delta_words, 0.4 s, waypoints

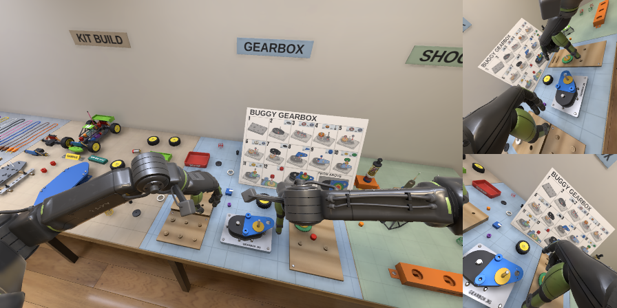R 139 501 334, 1 100 4, 20 -4 98, 73, tips 15 -13 123, 15 106 123, 6 44 75, -10 40 66, -21 39 59. L -68 480 337, 1 100 2, -77 1 -64, 24, tips 15 -27 125, 24 -66 125, 6 -66 125, -10 -40 66, -22 -39 60. Base. Camera 623, 0 65 76, 100 0 0

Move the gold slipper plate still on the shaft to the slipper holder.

R left 9 down 3 near 1 close 22t500514502i500481498m500500500r500500500l499500500 L right 0 open 1t500500500i500500500m500500500r500500500l500500500 B500500500
